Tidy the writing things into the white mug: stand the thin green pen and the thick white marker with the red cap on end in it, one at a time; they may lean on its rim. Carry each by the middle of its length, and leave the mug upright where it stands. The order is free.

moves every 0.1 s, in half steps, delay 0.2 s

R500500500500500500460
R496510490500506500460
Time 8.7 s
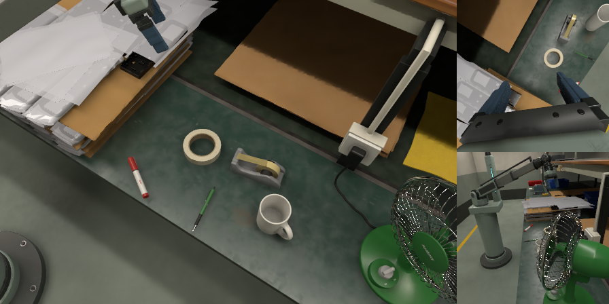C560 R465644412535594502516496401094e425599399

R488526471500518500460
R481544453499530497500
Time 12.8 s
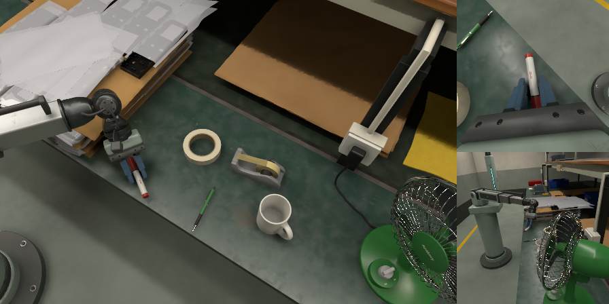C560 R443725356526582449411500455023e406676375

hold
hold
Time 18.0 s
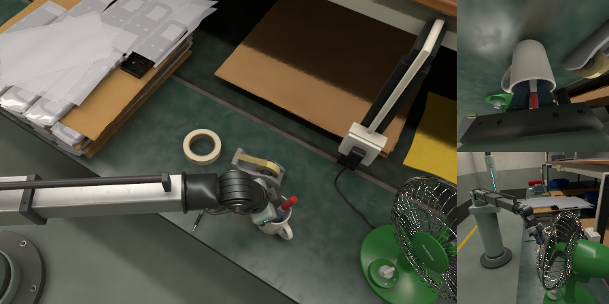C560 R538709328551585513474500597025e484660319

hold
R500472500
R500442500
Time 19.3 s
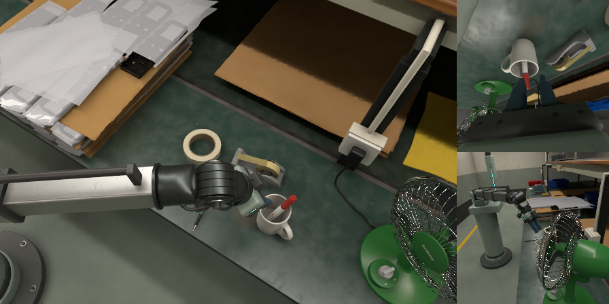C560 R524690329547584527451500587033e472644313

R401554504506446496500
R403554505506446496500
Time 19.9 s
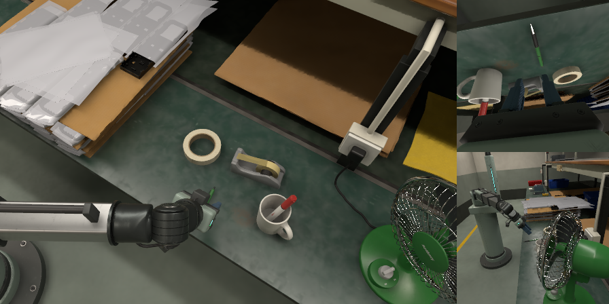C560 R493706331527581552411500546038e452660301

R500500500
hold
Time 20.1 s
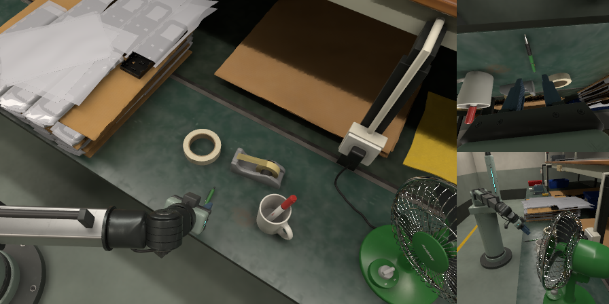C560 R489708331524580555408500539038e450663300

hold
R505522513
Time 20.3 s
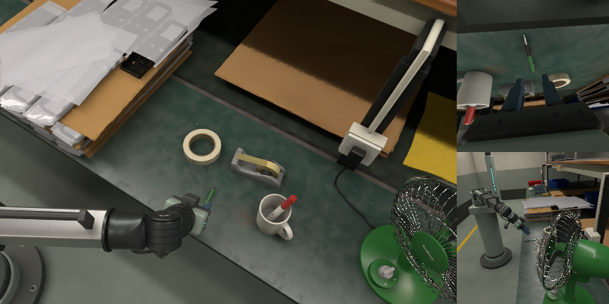C560 R489708331524580555408500539038e450663300

R511546526
R512564529
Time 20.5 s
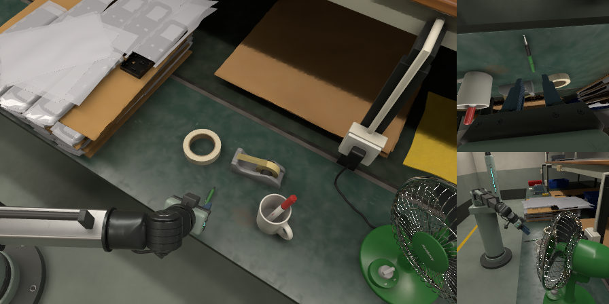C560 R489708331524580555408500539038e450663300

R510568522
R506554511
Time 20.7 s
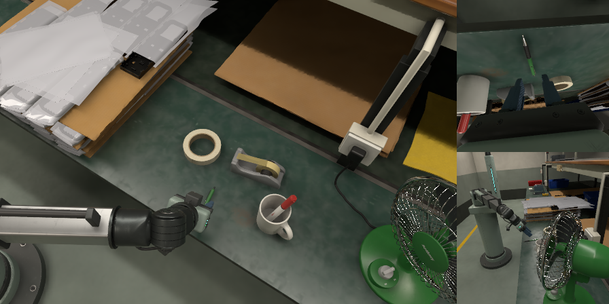C560 R490714335524580555408500539038e451667302

R501538503
R498516499
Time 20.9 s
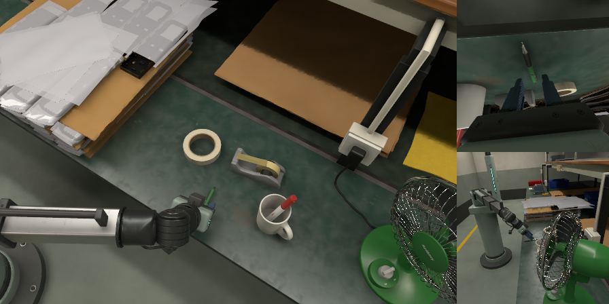C560 R491720336524580555408500539038e452673305

hold
hold
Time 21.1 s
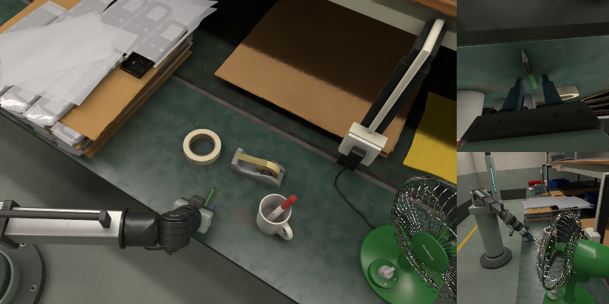C560 R491725337524580555408500539038e453677305

R500500500500500500462
hold
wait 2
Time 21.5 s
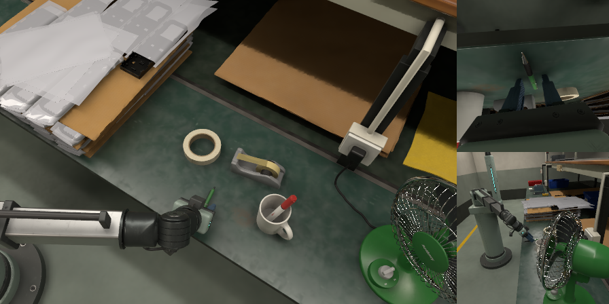C560 R491725337524580555408500539038e452677305

hold
hold
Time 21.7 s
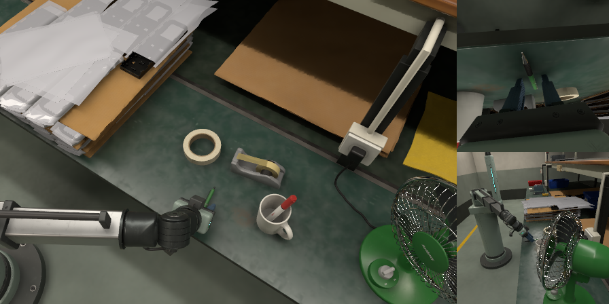C560 R491725337524580555408500539032e452677305

hold
hold
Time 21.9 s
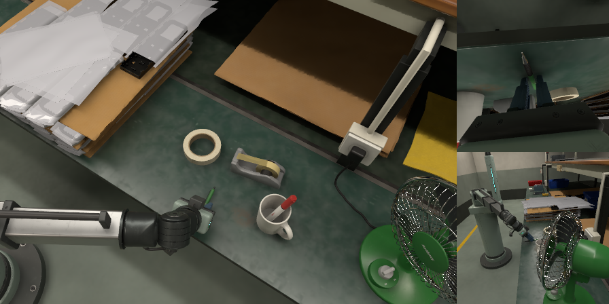C560 R491725337524580555408500539014e452677305

hold
hold
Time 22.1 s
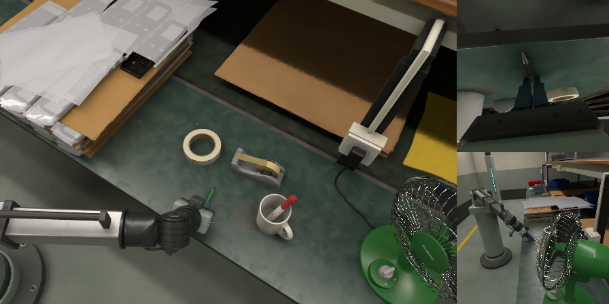C560 R491725337524580555408500539009e452677305

R503472499494494493500
R504444500489486485500
R510430498480472470500
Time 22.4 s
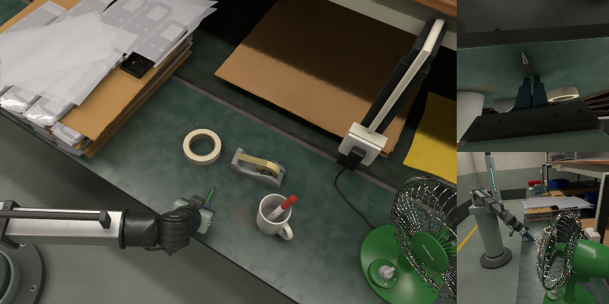C560 R491725337524580555408500539009e452677305

R517430496473462461500
R524428495467454456500
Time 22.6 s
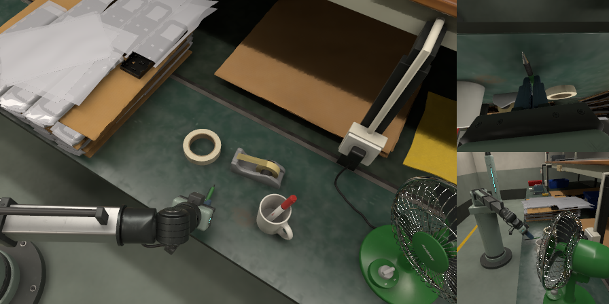C560 R491719337525581553406506535009e452672306

R532432492464454457500
R541436491461454460500
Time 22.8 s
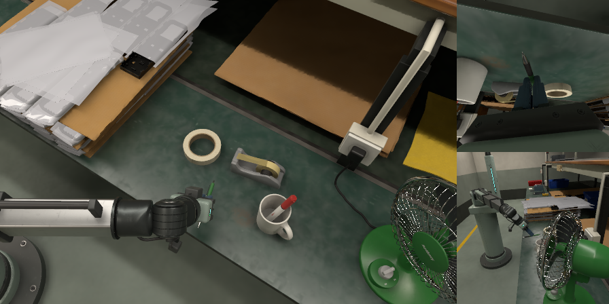C560 R493712336529582549405522520009e451665308

R547440492459452463500
R551446491457452467500
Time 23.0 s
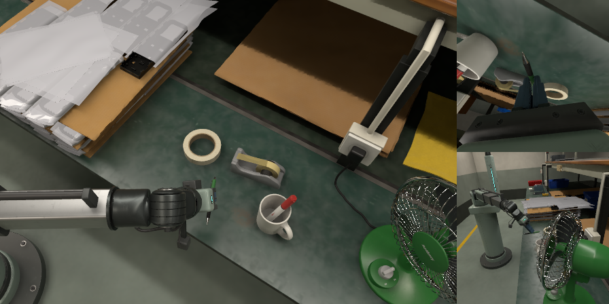C560 R496704335535583544408538500009e451658310

R557452489457452469500
R561458489455452472500
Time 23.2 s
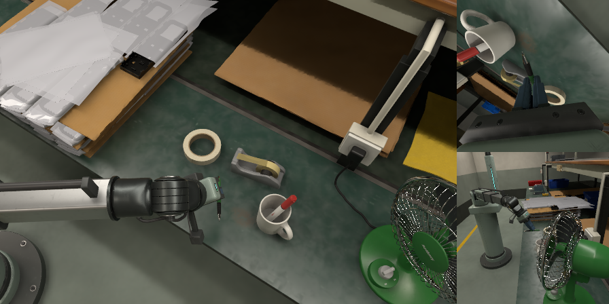C560 R501698334539584537416549477009e454651312

R566462487454450474500
R568468487453450478500
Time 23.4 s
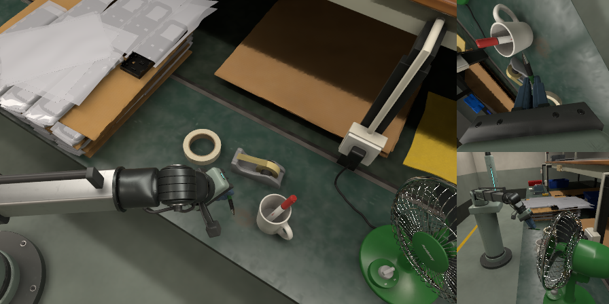C560 R505694334541585532424552461009e458646314

R568472487452452480500
R573480487451452484500
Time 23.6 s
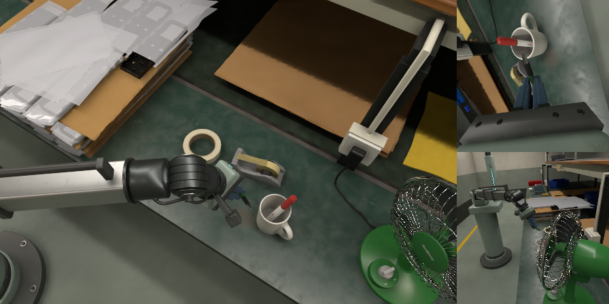C560 R514688332545586524442548434009e463642317

R573486487451452488500
R558494490460460492500
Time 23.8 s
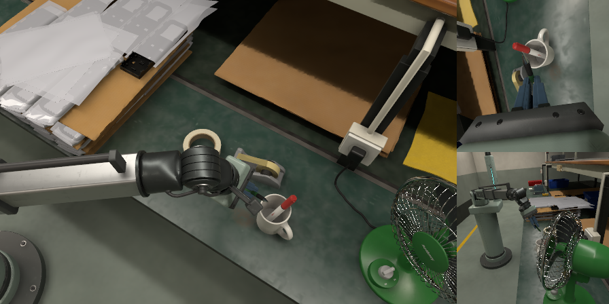C560 R519686331547586519454542422009e469639319

R544498493470470494500
R524502495482482497500
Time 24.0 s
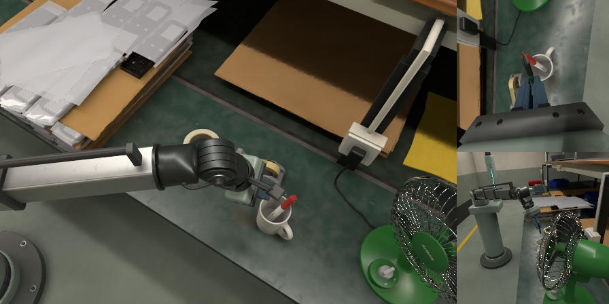C560 R527684329549587511472528408009e476637321

hold
R500500500
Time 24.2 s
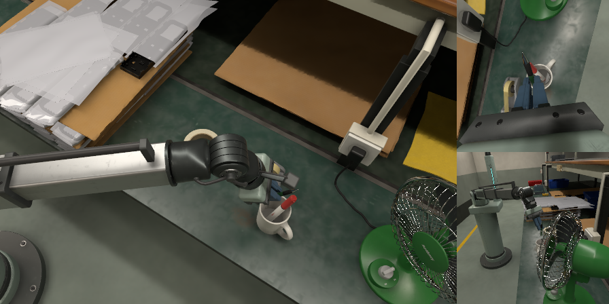C560 R534683328550587505488513402009e481637323

hold
hold
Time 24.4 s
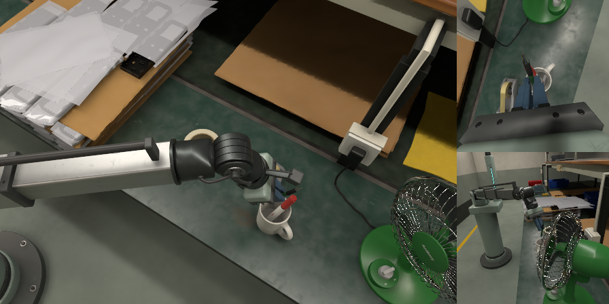C560 R535684328550587504491510401009e482637323

hold
R497524501
R497550503
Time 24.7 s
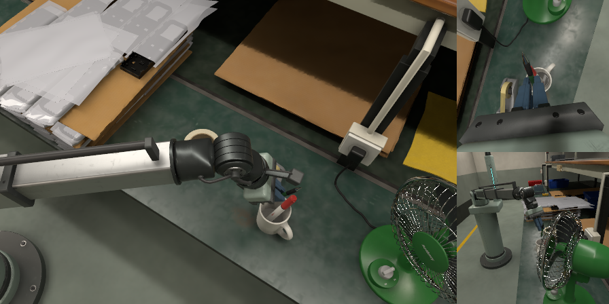C560 R535684328550587504490510401009e482637323

R498568504
R499570502
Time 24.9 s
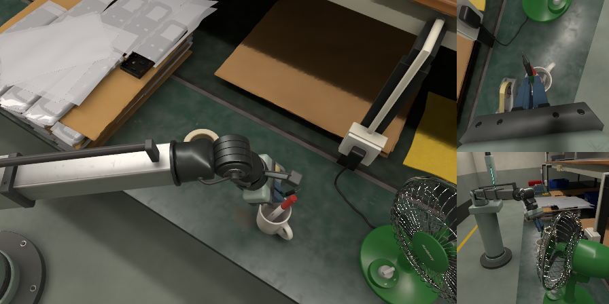C560 R535687328550587504490510401009e481639323

R500566500
R498552499
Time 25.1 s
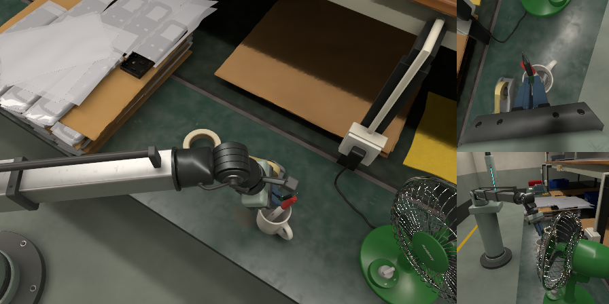C560 R534694328550587504490510401009e481645324

R498540499
R501528498
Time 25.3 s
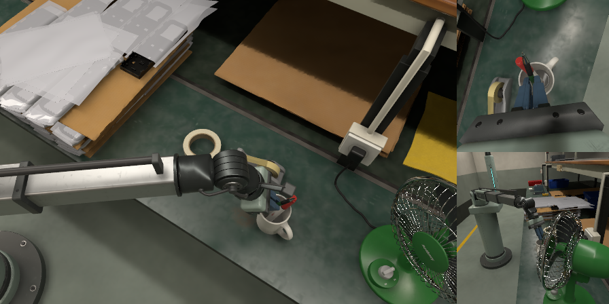C560 R534701328550587504490510401009e481652324

R501512498
R500504500
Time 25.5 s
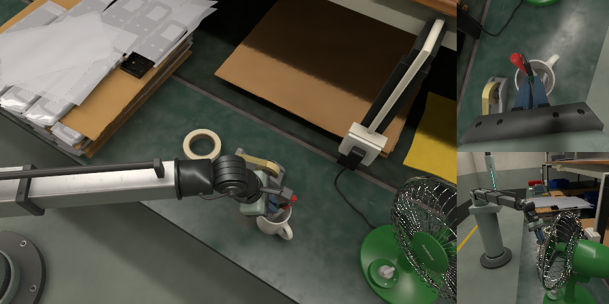C560 R534705328550587504490510401009e481656324

hold
hold
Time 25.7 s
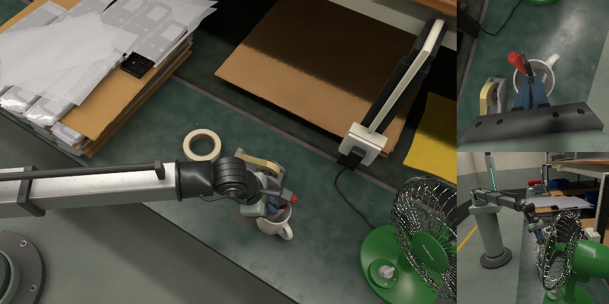C560 R534706328550587504490510401009e481657324

R500500500500500500510
R500500500500500500505
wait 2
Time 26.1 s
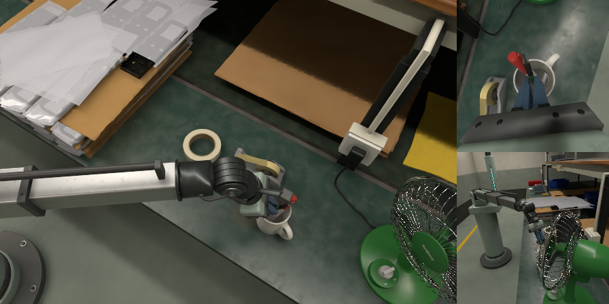C560 R534706328550587504490510401009e481657324

R500484500
R500456500
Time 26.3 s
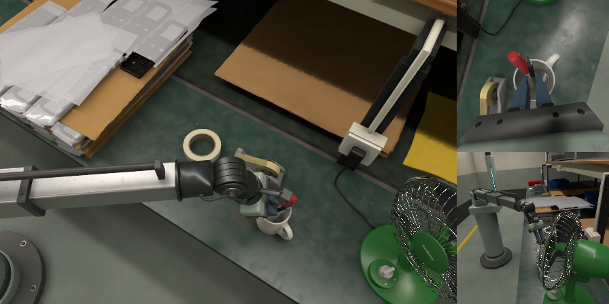C560 R534706328550587504490510401019e481657324

R500428500
R498406499
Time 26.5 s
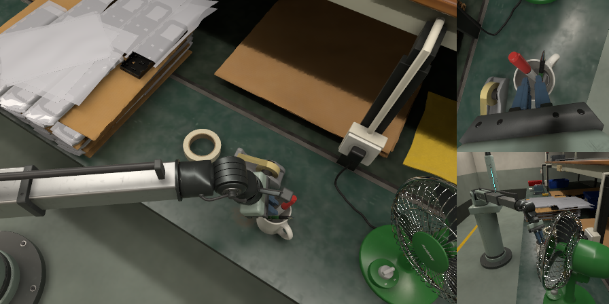C560 R534705328550587504490510401014e481656324

R487402499
R473404497
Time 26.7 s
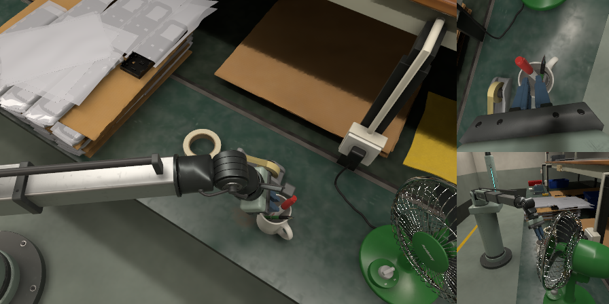C560 R534697328550587504490510401014e481650324

R452420495500500500540
R430428492500500500540
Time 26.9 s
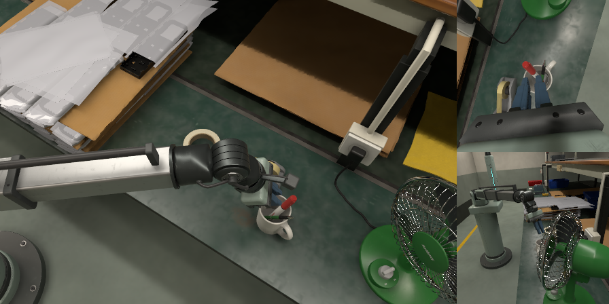C560 R533687328550587504490510401014e480640324

R423442492500500500540
R433462494500500500540
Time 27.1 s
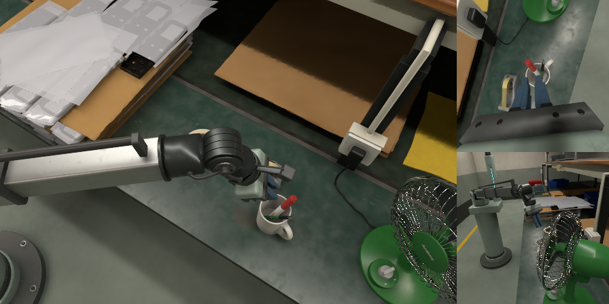C560 R529678328550587504490510401014e476632323

R454478496500500500540
R479492498500500500540
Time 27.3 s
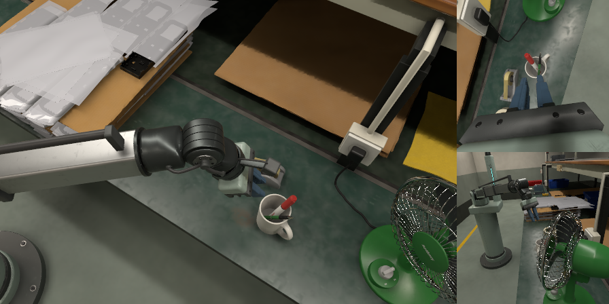C560 R521671327550587504490510401023e467626322

R496498498500500500540
R502500501500500500540
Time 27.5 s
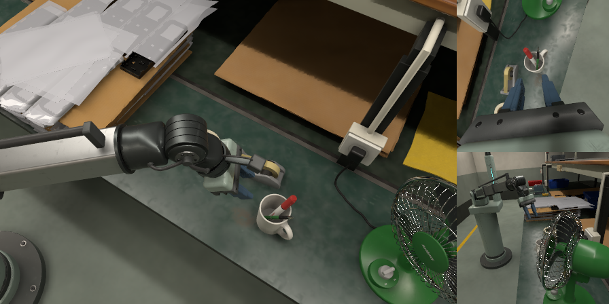C560 R515669326550586504490510401041e462624322

R502500501500500500535
R500500500
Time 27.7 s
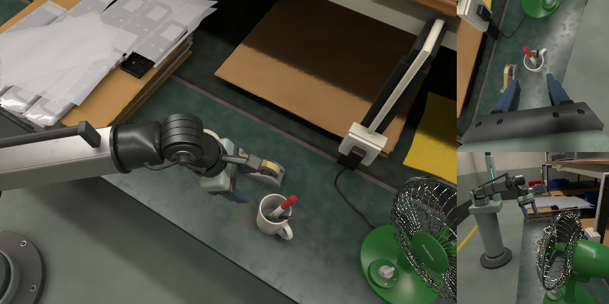C560 R514668326550586504490510401055e461624322

hold
hold
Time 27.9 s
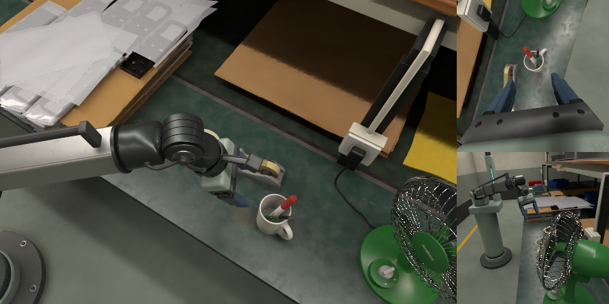C560 R515669326550586504490510401073e461624322

hold
hold
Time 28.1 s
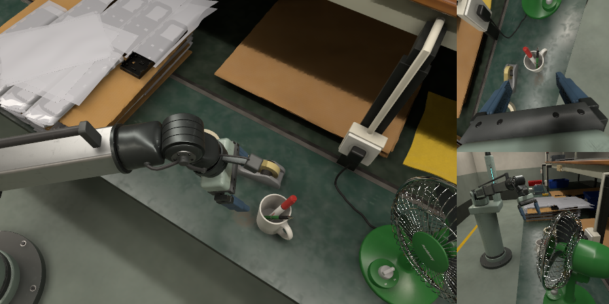C560 R515669326550586504490510401094e461624322

hold
hold
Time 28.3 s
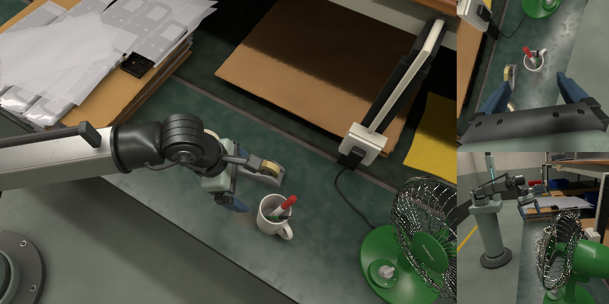C560 R515669326550586504490510401094e461624322

hold
hold
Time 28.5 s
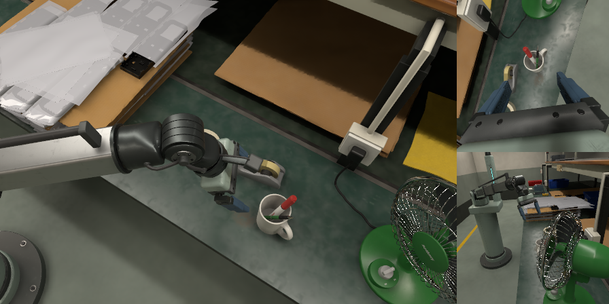C560 R515669326550586504490510401094e461624322

hold
hold
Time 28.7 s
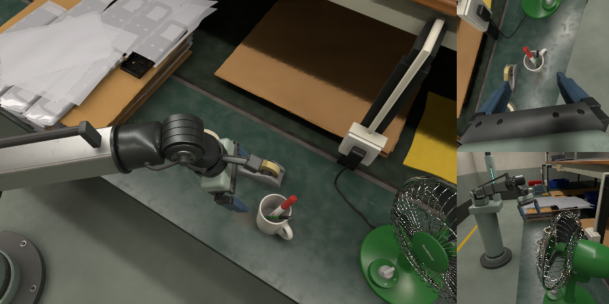C560 R515669326550586504490510401094e461624322

hold
hold
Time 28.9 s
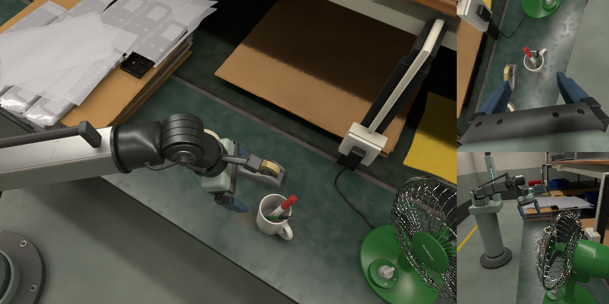C560 R515669326550586504490510401094e461624322

done
